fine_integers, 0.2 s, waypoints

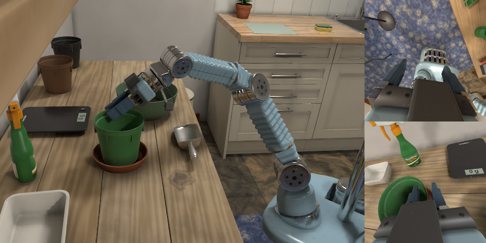R 561 -581 980, 71 -42 -57, -57 -81 -11, 34. L 425 202 943, 0 0 -100, 0 -100 0, 94. Camera 1144 68 1420, -72 -51 -47, -60 80 5
56082,-58142,97999,24894,-8698,13460,3359,42458,20227,94338,-31405,-3,30,9400

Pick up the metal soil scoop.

55362,-57668,99893,24956,-8539,13392,3359,42450,20219,94347,-31413,-3,15,9400
